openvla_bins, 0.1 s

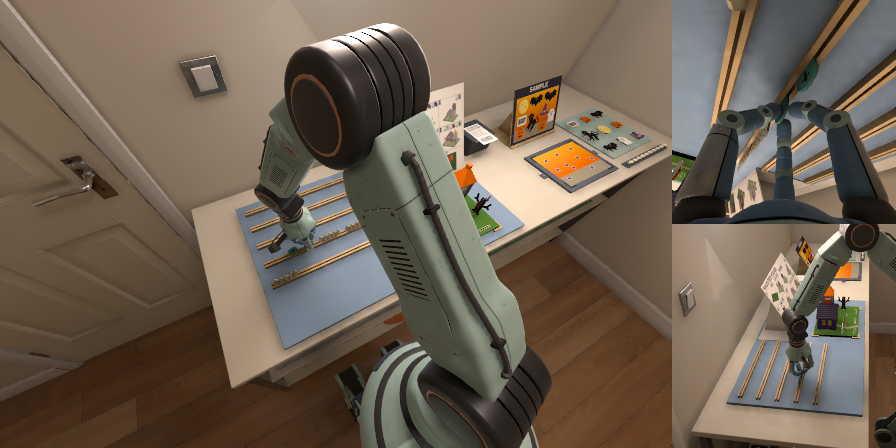R -86 51 766, 16 50 85, -45 -73 52, 11, tips 0 -13 146, 12 7 147, -12 7 147. Base. Camera 709, 0 -57 -82

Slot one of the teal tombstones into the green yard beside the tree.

128 128 128 128 128 128 4 128 129 128 127 128 128 129 128 128 128 128 128
